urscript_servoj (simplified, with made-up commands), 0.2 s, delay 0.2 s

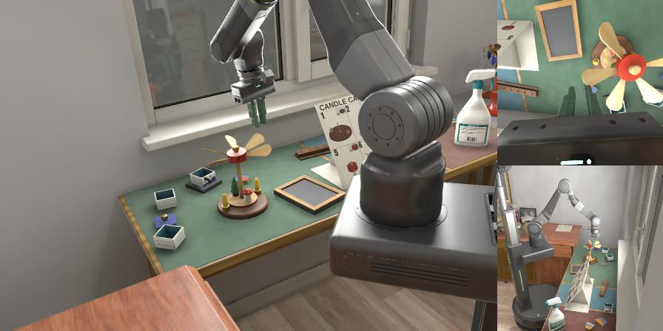R joints 30 44 86 -6 51 8, 457 -324 223, -6 -6 -100, 55 83 -8, 16. Torso joints 507. Base. Camera 30 753 645, 36 -83 -43, -93 -36 -9
servoj([0.5214, 0.7714, 1.5064, -0.1043, 0.8916, 0.1347])
rq_move(217)
set_torso([0.507])
set_base([0.000, 0.000, 0.0000])

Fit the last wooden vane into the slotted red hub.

servoj([0.7144, 0.8611, 1.3956, -0.0854, 0.9068, -0.0067])
set_base([0.000, 0.000, -0.0001])
